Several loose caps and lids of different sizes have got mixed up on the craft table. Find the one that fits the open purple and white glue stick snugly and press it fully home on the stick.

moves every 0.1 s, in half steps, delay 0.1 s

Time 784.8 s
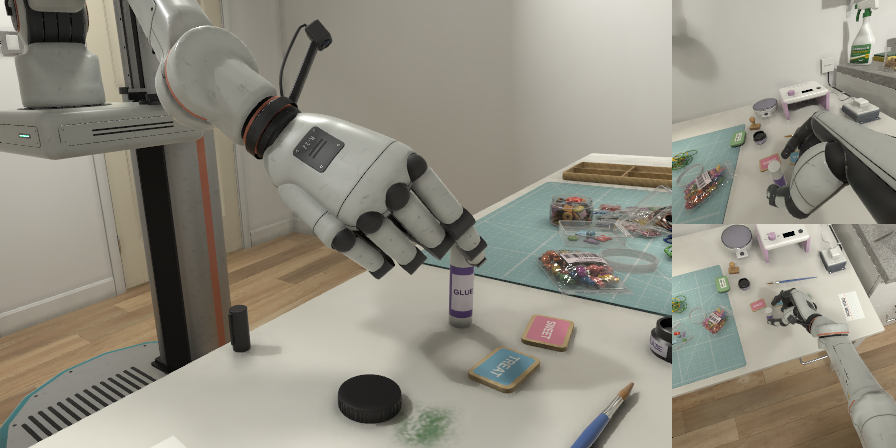C515 R523541369564571529541500409034t522528676i521605678m509560602r486557591l469556581e413439445

R462430484m500501502l500500503
R461426483
R461428486l501500502
R467438488
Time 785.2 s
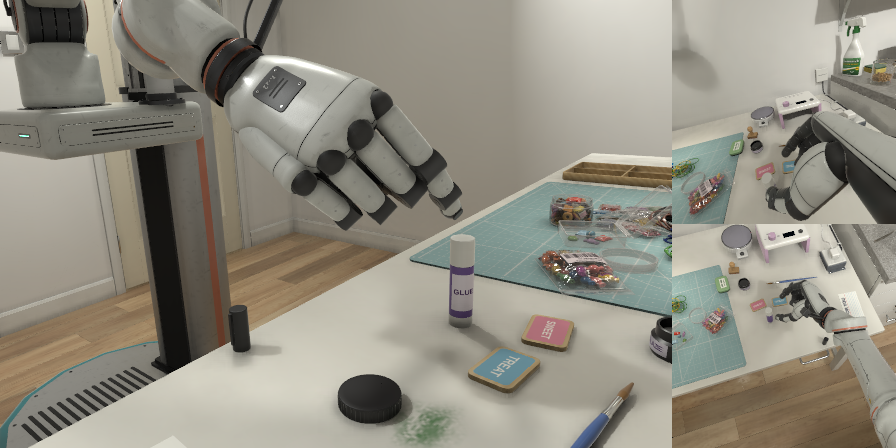C515 R515527365565571529541500409037t522526676i522607678m509562605r486557594l469556584e407428446

R477450492
R483468496
R489480498
R496490499
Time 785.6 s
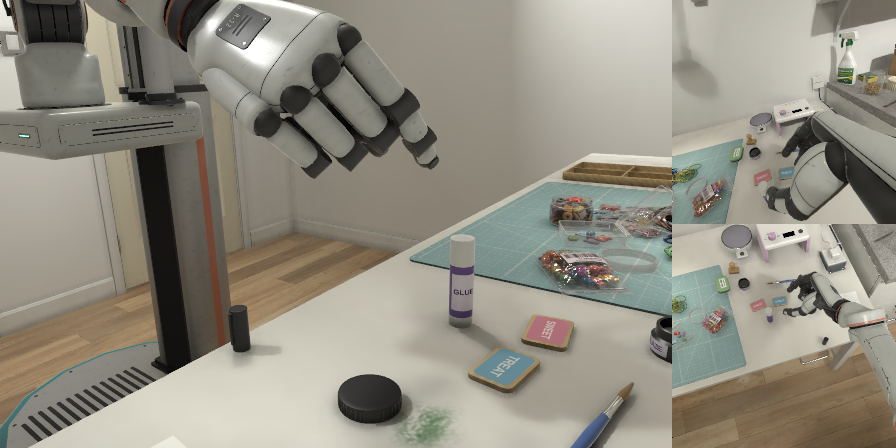C515 R510516363565571529541500409038t522526676i522607678m509562605r486557594l470556585e403421448

R497494501
hold
hold
hold
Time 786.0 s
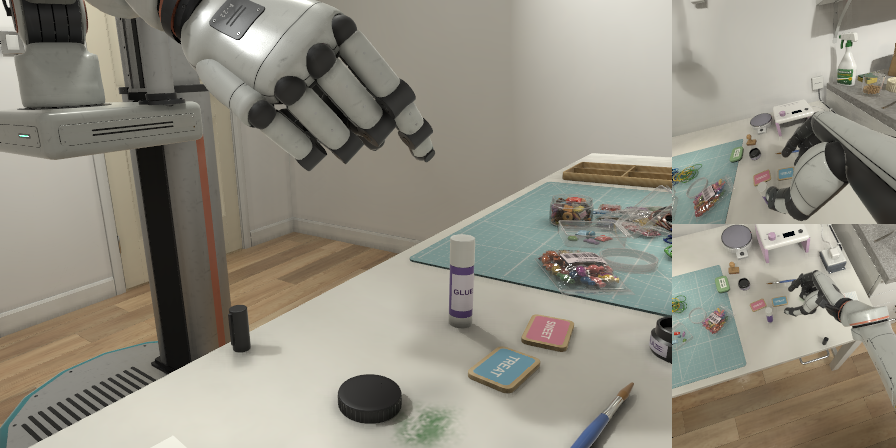C515 R509515362564571530541501409038t522526676i522607678m509562605r486557594l470556585e402421448

hold
hold
R499498504
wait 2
R499498502
hold
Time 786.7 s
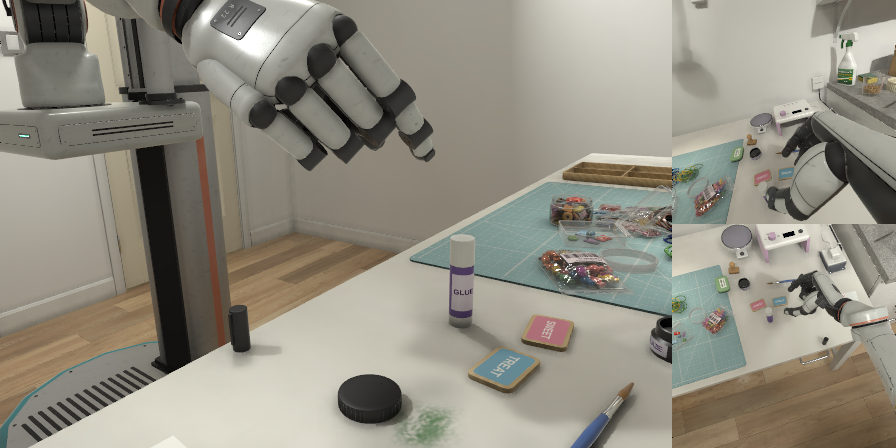C515 R509515363564571530541501409038t522526676i522607678m509562605r486557594l470556585e402420448

hold
hold
hold
hold
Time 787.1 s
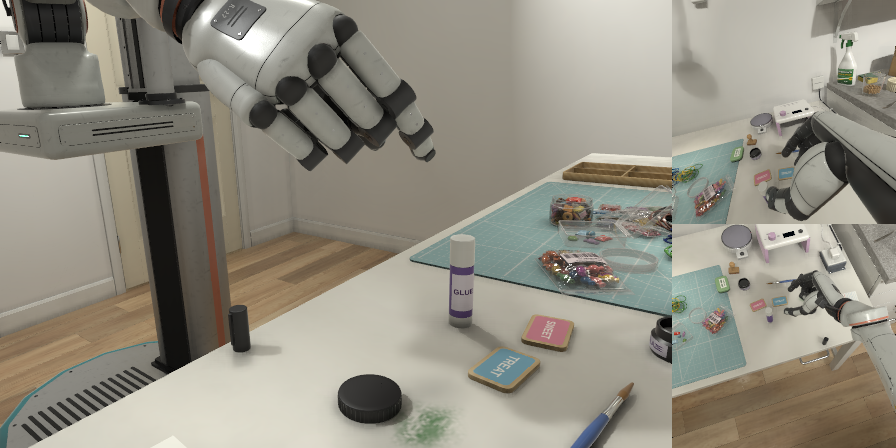C515 R510515363564571530541501409038t522526676i522607678m509562605r486557594l470556585e402421448

hold
hold
hold
hold
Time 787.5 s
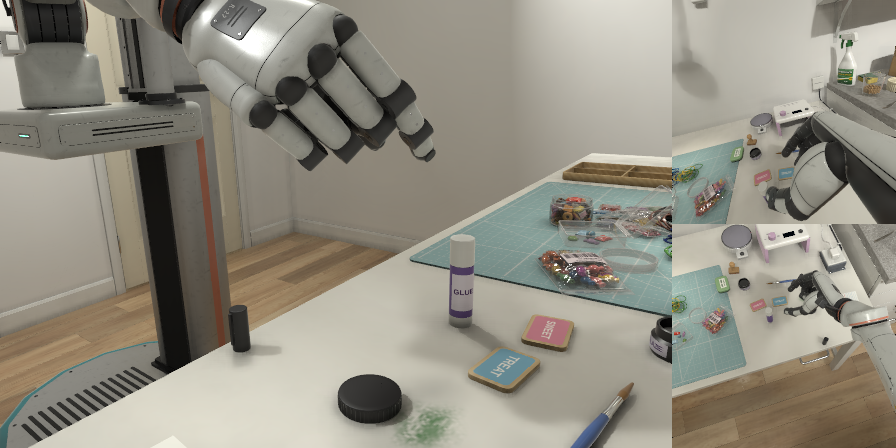C515 R510515363564571530541501409038t522526676i522607678m509562605r486557594l470556585e402421448

done
